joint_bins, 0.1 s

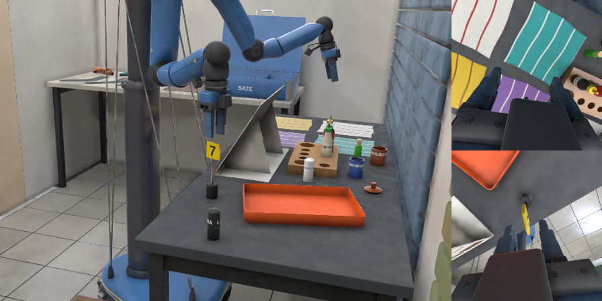R joints 39 -14 127 0 -113 -15, 280 -377 210, 0 0 -100, -41 -91 0, 39. L joints 27 25 92 3 -102 -12, 570 448 283, 25 6 -97, 24 -97 0, 79. Torso joints 841. Base. Camera 650 -1685 568, -24 93 -29, 97 26 4

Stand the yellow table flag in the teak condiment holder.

127 128 126 127 129 129 107 128 128 128 128 128 128 215 128 128 128 128
